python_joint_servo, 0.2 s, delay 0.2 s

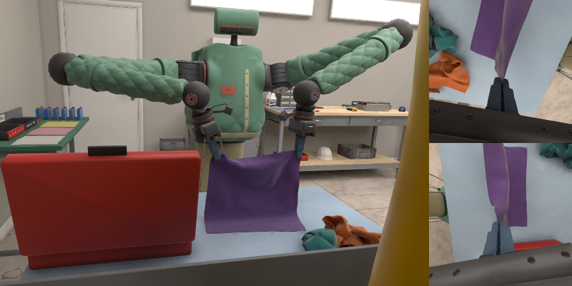R joints 94 61 -101 123 99 -66 -37, 637 -208 226, -2 35 -94, 100 10 1, 3. L joints 117 34 -125 121 101 -61 -14, 640 85 228, 0 -3 -100, -100 1 0, 2. Torso joints 762. Base. Camera 1623 -449 504, -95 23 -22, 22 97 4
right.servo_j([1.649, 1.063, -1.754, 2.145, 1.733, -1.154, -0.643])
right.gripper.move(0.003)
left.servo_j([2.043, 0.596, -2.189, 2.108, 1.762, -1.063, -0.241])
left.gripper.move(0.002)
torso.move(0.762)
base.move(0.000, 0.000, 0.000)

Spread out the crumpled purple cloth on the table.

right.servo_j([1.622, 1.070, -1.819, 2.228, 1.624, -1.151, -0.640])
right.gripper.move(0.001)
left.servo_j([1.983, 0.599, -2.207, 2.197, 1.632, -1.036, -0.119])
left.gripper.move(0.000)
torso.move(0.761)
